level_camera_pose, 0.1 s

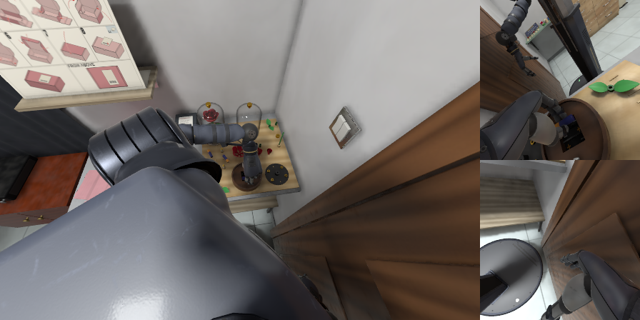R 183 730 -128, -34 90 -27, 60 43 68, 96, tips 15 -12 123, 21 106 124, 4 106 125, -13 107 122, -28 104 102. L 36 685 299, 0 100 0, -15 0 99, 9, tips 15 -34 124, 24 -58 126, 7 -59 125, -10 -43 56, -22 -41 51. Base. Head 51 60. Camera 1537, 0 87 50, 100 0 0
R546682218466590473560543568096t500500500i500500500m500500500r500500500l500500500 L509671325500600500485500599009t500500500i500500500m500500500r500500500l500500500 B500500500 E500500

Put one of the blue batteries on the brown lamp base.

L509672325500600500485500599000t501488496i499507498m500504498r500501500l501500501 E499500
